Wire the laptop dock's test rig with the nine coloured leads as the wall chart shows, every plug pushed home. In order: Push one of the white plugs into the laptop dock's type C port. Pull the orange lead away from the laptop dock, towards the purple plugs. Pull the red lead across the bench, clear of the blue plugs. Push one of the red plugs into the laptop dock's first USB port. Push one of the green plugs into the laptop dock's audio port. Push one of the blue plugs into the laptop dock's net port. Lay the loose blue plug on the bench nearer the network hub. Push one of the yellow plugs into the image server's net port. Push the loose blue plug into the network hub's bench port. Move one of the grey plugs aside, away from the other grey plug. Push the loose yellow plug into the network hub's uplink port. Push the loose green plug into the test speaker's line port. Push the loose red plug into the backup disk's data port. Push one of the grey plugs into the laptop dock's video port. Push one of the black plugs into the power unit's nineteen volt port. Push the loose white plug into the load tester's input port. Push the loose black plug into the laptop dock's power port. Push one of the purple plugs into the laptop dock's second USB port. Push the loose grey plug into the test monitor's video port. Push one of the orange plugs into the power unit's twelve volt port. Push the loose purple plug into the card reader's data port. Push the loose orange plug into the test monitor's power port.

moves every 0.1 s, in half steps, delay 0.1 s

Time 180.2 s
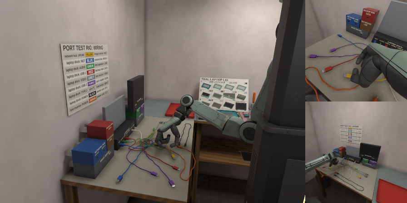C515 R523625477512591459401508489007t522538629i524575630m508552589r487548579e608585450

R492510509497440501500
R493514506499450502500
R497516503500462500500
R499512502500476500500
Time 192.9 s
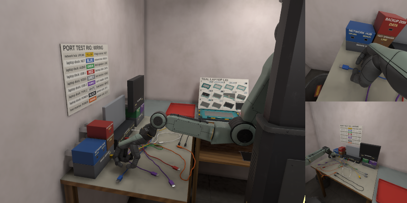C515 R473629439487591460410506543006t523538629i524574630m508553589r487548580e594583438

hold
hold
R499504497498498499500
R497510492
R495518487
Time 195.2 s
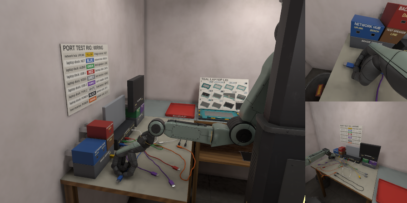C515 R471637435488590459409507541000t522546630i525566632m508553589r487548580e592582437

Rm500500496
Rm500500496r500500496
R500496500t500504498m500500497
R500490500m500500496r500500497
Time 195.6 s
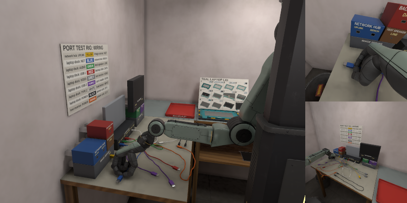C515 R471637435488590459409507541000t523545629i525565631m508553585r487549576e592582437

R500484500m500500496r500501497
R500478500m500500497r500501497
R500472500m500500498
R500470500r500501498
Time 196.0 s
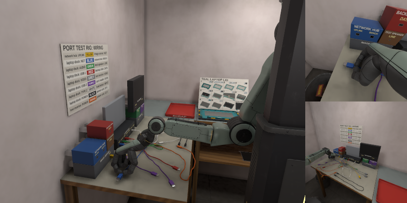C515 R471633435488590459409507541000t522545629i525565631m508553581r487550572e592582437

R501476498
R499484497
R498490499
hold
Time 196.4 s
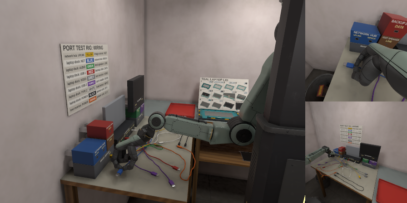C515 R471628435488590459409507541000t522545629i525565631m508553580r487550571e592582437

hold
hold
R500492504498502499500
R498486510498510499500
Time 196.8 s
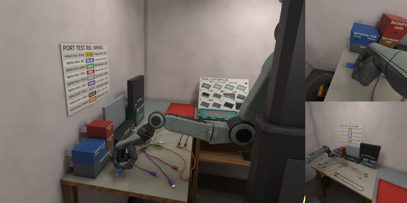C515 R471627435488590458409507542000t522545629i525565631m508553580r487550571e592582437

R499478517500528500500
R502476521498544499500
R503478519498554499500m500500499
R502482514500558500500m500501500
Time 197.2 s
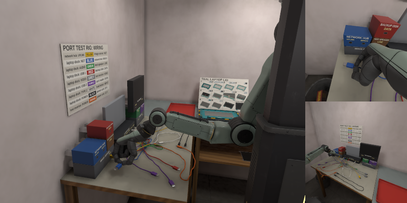C515 R470623439479590461422508562000t522545629i525565631m508553580r487550571e594583435

R500484511500558500500m500500501r500500501
R498486510498558499500m500500502r500499502
R496488509500560500500m500499502
R496490509500560500500m500500502r500499502
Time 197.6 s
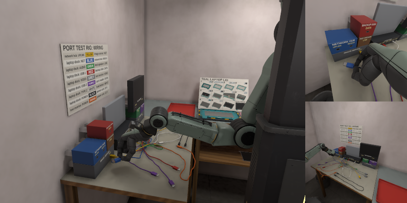C515 R469619443462589475462509592000t522545629i525565631m508553581r487550572e591582431

R494490508500558500500
R493488510501558498500m500500501
R491490511501558498500
R487492510501556498500t500505498i500495498
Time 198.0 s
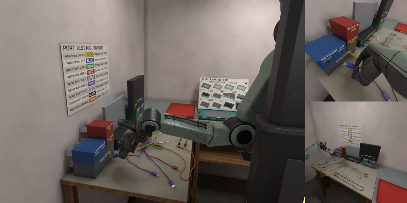C515 R468617445455589491500510600000t522545629i525565631m508553583r487549573e580577427

R483494510501546498500t501506497i501494497m500500499r500501499
R478496510501534498500
R482498507501518498500t501504498i501496498
R487498505501506498500t500505498i500495498
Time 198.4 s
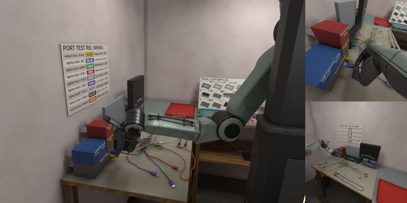C515 R464616448455589506531509595000t522545629i525564631m508553582r487550573e568570424

R495500502500502500500t500506497i500495497m500500499
Rt501505498i501496498m500501498r500500498
Rm500501498
hold
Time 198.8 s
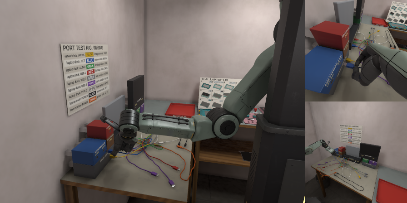C515 R463616448455589507532509594000t522545629i525564631m508554580r487550571e567569424

Rm500500499
R496498500505500498500t500505497i500495497m500500498r500501499
R490498502510500498500
R488498501509502500500
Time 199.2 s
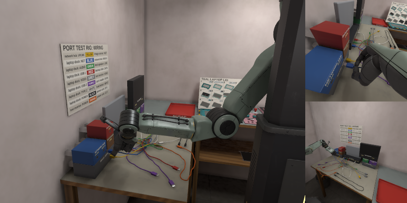C515 R462616449456589509532506594000t522545629i525564631m508554578r487551570e566568424

R488498501504502500500
R488498503
R488500503
R491498500m500500499r500500498
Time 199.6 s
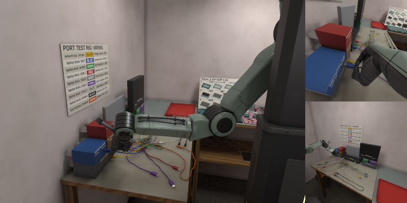C515 R459616450457589512533503594000t522545629i525564631m508554578r487551570e563565423

R496498500t501506497
Ri501494497m500500499
Rt502508496i501493496m500500499r500501499
R497500501i502492496r500501500
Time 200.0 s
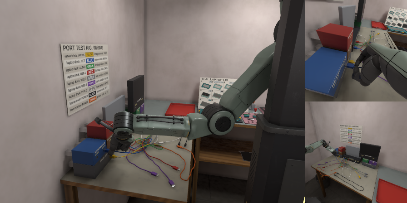C515 R459616450457589512533503594000t521546629i525564631m508554576r487552568e562565423

R488498501497498501500t502509496m500500502r500499502
R479494502t502510495i502491495m500499504r500498504
R479494502497500501500m500499504
R477494503t502510494i501490494m500500503r500499502
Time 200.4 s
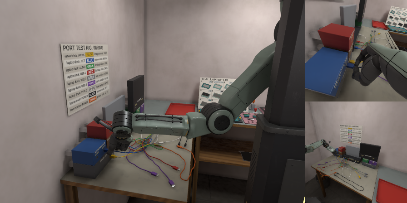C515 R457616450457590510533505594000t521546629i526564631m508553580r487550571e561564424

R477496503t502511494i501489494r500500501
R481496503
Rt503512494i502488494
hold
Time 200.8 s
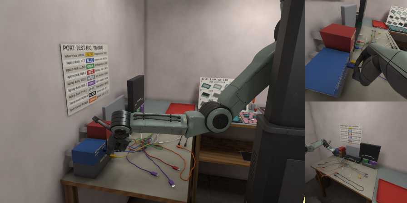C515 R456616450457589510533505594000t521546629i525564631m508553581r487550572e560563424

Rt504513493i503487493
hold
R484496502t504514492i503486492m500500499
R491498500t503507495i502493495m500500501r500500501
R500498500500500500500t502495498i499507498m500500503r500499505
R500500500t501486500i498516500m500499508r500499507
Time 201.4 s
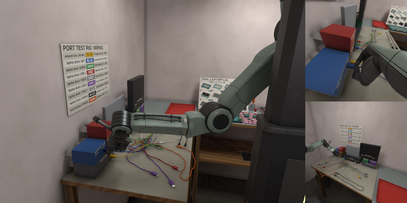C515 R456616450456589510533505594000t522546628i525566630m508553582r487549574e560563424

R502500501t500484501i497517500m500500503r500499506
R504496500t500487502m500500503
R510494507t501496500i500503500m500500503
R525486527501496498500
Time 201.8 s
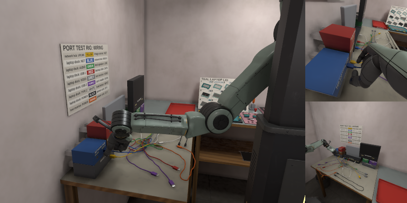C515 R457615450456589510533505594018t522530629i523582630m508552588r487548580e561564424

R544478550501492498500t500501500
R554476570499486497500
R561476584499482497500
R561478590502480496500
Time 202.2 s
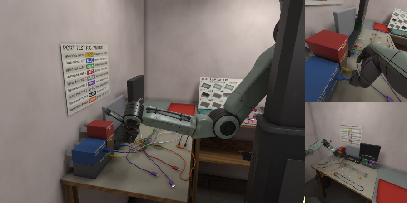C515 R470609467457590505521505598017t522531629i523582630m508552590r487548580e574574431

R556484590502480496500
R547488577502484496500
R538492563502486496500
R525494544501490498500
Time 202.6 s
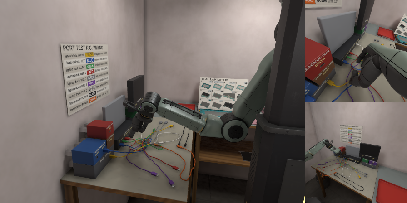C515 R480607483460592500509504600017t522531629i523582630m508552590r487548580e585579438

R515498526
R506498511502498501500
hold
hold
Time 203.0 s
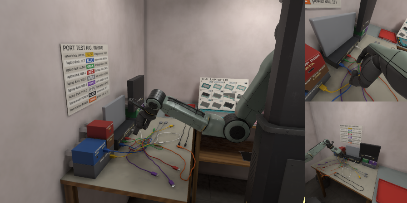C515 R481607485459591500507503600017t522531629i523582630m508552590r487548580e587580439

R500502500
R500510500e498510499
R500526500e498528499
R500538500e498540499
R500540500e498540499
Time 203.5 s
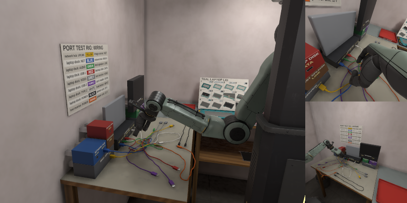C515 R481612485460591500507503600017t522531629i523582630m508552590r487548580e587585439

R500530500e498532499
R503514499
hold
R500500500
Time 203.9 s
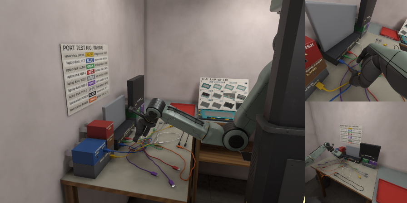C515 R481616485459591500507503600017t522531629i523582630m508552590r487548580e587590439

hold
hold
R507498514501498498500
R519496532501492498500
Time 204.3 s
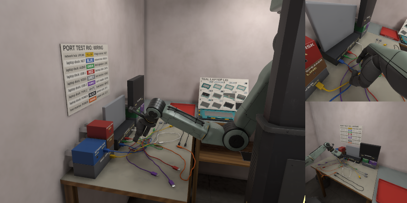C515 R481616485460592500507503600017t522531629i523582630m508552590r487548580e587589439

R533496560501486498500
R545496586500480496500
R552496599500476496500
R554498605502476496500
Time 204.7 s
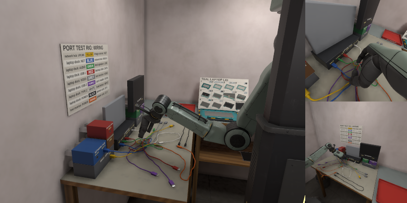C515 R489615500463593495494503600017t522531629i523582630m508552590r487548580e594591445

R552500606503476497500
R548502604503476497500
R548504604504476495500
R550506605504478495500
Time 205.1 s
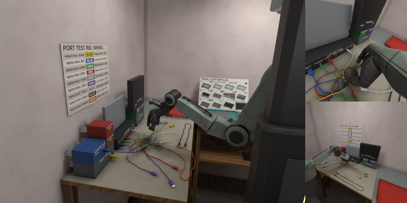C515 R502616526468594489473502596017t522531629i523582630m508552590r487548580e597591454

R549510607503478497500
R547510606503478497500
R547512606503478497500
R548514604503478497500
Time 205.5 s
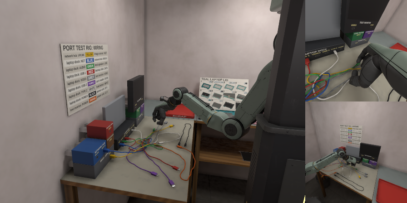C515 R511618546472595486458501591017t522531629i523582630m508552590r487548580e598587468

R547516606503480497500
R547516606504482495500
R545516601503482497500
R543518595503484497500
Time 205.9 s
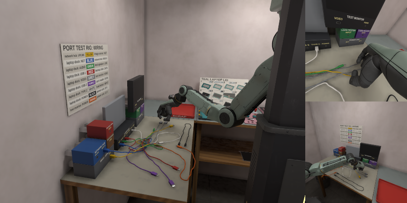C515 R522621570477596483444501583017t522531629i523582630m508552590r487548580e598578485

R539518585505486498500
R534516572505490498500
R531516564503492499500
R527516558503492499500
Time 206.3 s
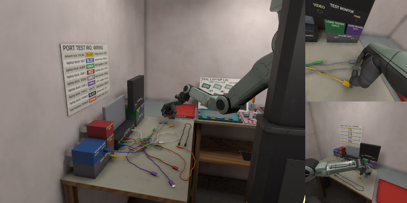C515 R531625588480596483436501577017t522531629i523582630m508552590r487548580e599566500

R523516552503494499500
R514512532
R505506513
hold
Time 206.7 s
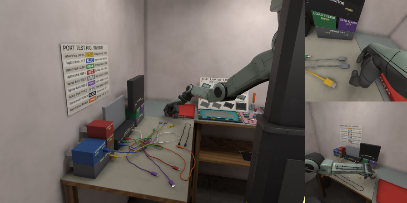C515 R536628597481596482433500574017t522531629i523582630m508552590r487548580e599557509

hold
hold
hold
R492502492
